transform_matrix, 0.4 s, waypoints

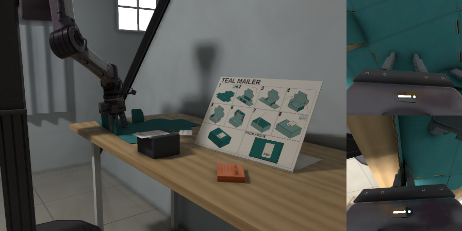R 294 -102 32, 8 5 -100, 100 -2 8, 10. L 388 15 17, 23 -11 -97, -43 -90 0, 50. Base. Camera -145 -1470 329, 47 87 -17, 88 -48 0
right matrix: 0.021 0.997 0.079 0.294 0.999 -0.024 0.047 -0.102 0.049 0.078 -0.996 0.032; gripper: 0.010
left matrix: 0.875 -0.426 0.231 0.388 -0.412 -0.905 -0.110 0.015 0.255 0.001 -0.967 0.017; gripper: 0.050
base: 0.000 0.000 0.000

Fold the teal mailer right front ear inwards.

right matrix: 0.023 0.997 0.071 0.300 0.998 -0.027 0.051 -0.102 0.053 0.070 -0.996 0.071; gripper: 0.016
left matrix: 0.874 -0.425 0.236 0.391 -0.410 -0.905 -0.114 0.016 0.262 0.003 -0.965 0.004
